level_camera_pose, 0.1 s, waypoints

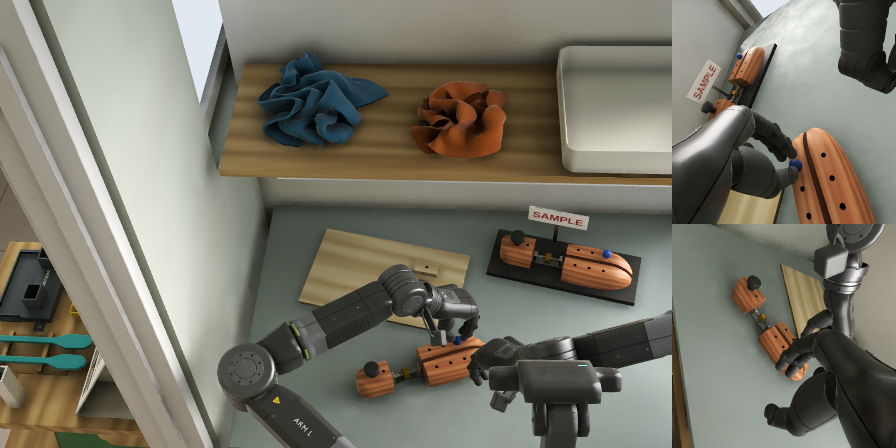R 156 1455 809, 0 100 0, -64 0 77, 40, tips 15 19 124, 24 74 125, 6 74 125, -10 40 66, -21 39 60. L 106 1515 958, 0 100 0, -92 0 -40, 10, tips 15 -35 125, 23 -57 125, 7 -62 128, -10 -40 66, -22 -39 59. Base. Camera 1580, -6 77 63, 100 8 0
R539864452500600500436500577040t500500500i500500500m500500500r500500500l500500500 L527879490500600500408500460010t500500500i500500500m500500500r500500500l500500500 B500500500

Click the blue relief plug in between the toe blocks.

R539864452500600499436500577041i500499500 L527876490500600500409500459014t499504500i500496500m499498499l501500500
